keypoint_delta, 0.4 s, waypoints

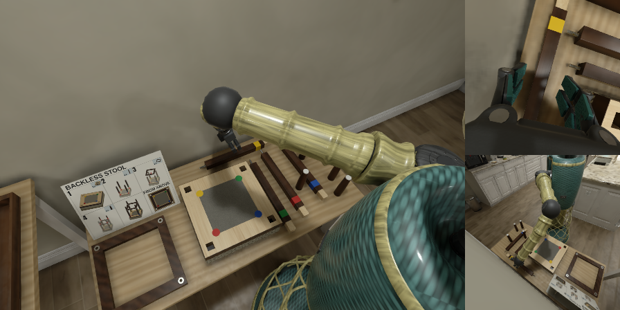R 15 1066 863, 30 94 15, 44 0 -90, 68. Base. Camera 1181, 1 80 60, 100 -1 0

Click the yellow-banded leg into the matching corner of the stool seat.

R512587503502500499502500499 B500500500
